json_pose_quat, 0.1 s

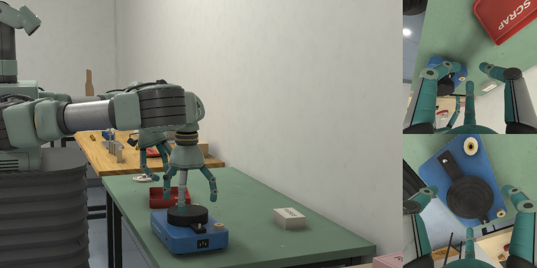R 465 -173 106, 1 0 -100, 55 -83 0, 128, tips 0 -72 146, 62 36 146, -62 36 147. L 454 26 134, 31 -15 -94, 42 91 0, 42, tips 0 29 146, 25 -14 147, -25 -15 147. Base. Camera 114 -1424 489, 29 94 -16, 96 -30 0
{"right": {"position": [0.465, -0.173, 0.106], "rotation": [0.001, 0.957, 0.289, 0.004], "gripper": 0.128, "thumb": [0.000, -0.072, 0.146], "index": [0.062, 0.036, 0.146], "middle": [-0.062, 0.036, 0.147]}, "left": {"position": [0.454, 0.026, 0.134], "rotation": [0.171, 0.210, 0.962, -0.039], "gripper": 0.042, "thumb": [0.000, 0.029, 0.146], "index": [0.025, -0.014, 0.147], "middle": [-0.025, -0.015, 0.147]}, "base": [0.000, 0.000, 0.000]}

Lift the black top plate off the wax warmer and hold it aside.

{"right": {"position": [0.466, -0.173, 0.101], "rotation": [0.001, 0.958, 0.288, 0.004], "gripper": 0.118, "thumb": [0.000, -0.066, 0.146], "index": [0.057, 0.033, 0.146], "middle": [-0.058, 0.034, 0.147]}, "left": {"thumb": [0.000, 0.028, 0.147]}}
